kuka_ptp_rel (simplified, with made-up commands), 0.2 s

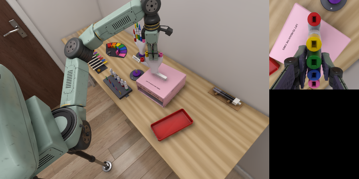R joints -56 110 71 84 70 110 15, 732 93 1026, 1 -1 -100, 77 63 0, 24. Torso joints 582. Base. Camera 360 -337 1495, 28 55 -79, 78 -61 -15

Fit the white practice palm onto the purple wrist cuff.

PTP_REL {A1 -6.02, A2 -0.11, A3 0.84, A4 0.20, A5 0.22, A6 -1.09, A7 21.59}
GRIP(0.0)
